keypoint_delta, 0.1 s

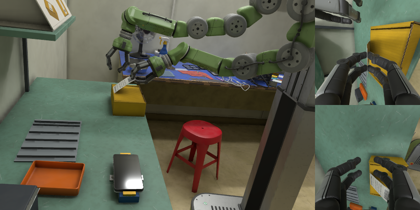R -159 358 1281, -21 97 -15, 96 24 18, 29, tips 19 -23 146, 18 23 147, -18 22 146, -18 -23 147. L -59 363 1180, -83 53 -17, 52 85 10, 0, tips 19 4 146, 18 -7 146, -18 -6 146, -18 6 145. Base. Camera 1336, 5 38 92, 99 -13 0

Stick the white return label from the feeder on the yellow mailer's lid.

R503507463496499500505501501t500500500i500500499m500500500r500499499 L506511501503504500498496499t500487494i500522488m500519490r500485492 B500500500
